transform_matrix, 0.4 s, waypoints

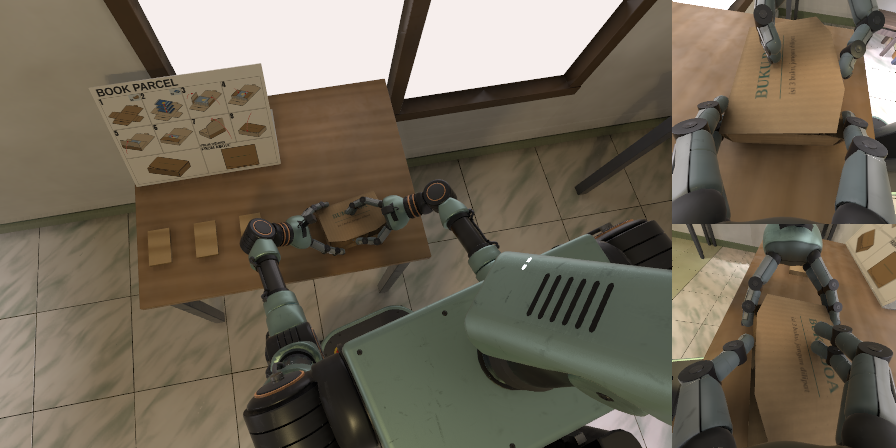R 418 -32 62, 20 85 -50, 98 -12 18, 64, tips 0 -42 145, 12 40 146, -12 38 146. L 447 32 32, -3 -80 -60, -100 4 -1, 122, tips 0 71 147, 12 -67 148, -12 -69 147. Base. Camera 116 178 1151, 29 -14 -95, -40 -92 2
right matrix: -0.094 0.976 0.198 0.418 0.520 -0.122 0.845 -0.032 0.849 0.183 -0.496 0.062; gripper: 0.064; thumb: 0.000 -0.042 0.145; index: 0.012 0.040 0.146; middle: -0.012 0.038 0.146
left matrix: -0.034 -0.999 -0.026 0.447 -0.601 0.041 -0.798 0.032 0.799 -0.011 -0.602 0.032; gripper: 0.122; thumb: 0.000 0.071 0.147; index: 0.012 -0.067 0.148; middle: -0.012 -0.069 0.147
base: 0.000 0.000 0.000

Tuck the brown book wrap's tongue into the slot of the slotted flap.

right matrix: -0.094 0.976 0.197 0.419 0.519 -0.121 0.846 -0.032 0.849 0.182 -0.495 0.058; gripper: 0.060; thumb: 0.000 -0.039 0.145; index: 0.012 0.041 0.146; middle: -0.012 0.037 0.147
left matrix: -0.037 -0.999 -0.021 0.446 -0.601 0.039 -0.799 0.030 0.799 -0.017 -0.601 0.031; gripper: 0.107; thumb: 0.000 0.061 0.150; index: 0.012 -0.058 0.150; middle: -0.012 -0.060 0.150
